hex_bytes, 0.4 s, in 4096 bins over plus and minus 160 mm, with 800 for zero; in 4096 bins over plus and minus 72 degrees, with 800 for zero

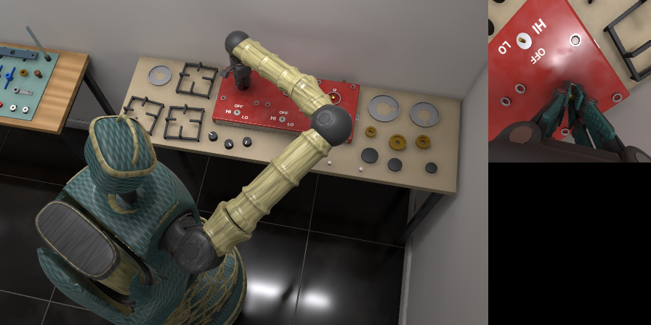R -124 1581 1035, 0 100 0, -38 0 93, 8. Base. Camera 2482, -7 91 41, 100 8 0

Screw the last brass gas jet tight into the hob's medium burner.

800801804807806D07F1E800800800
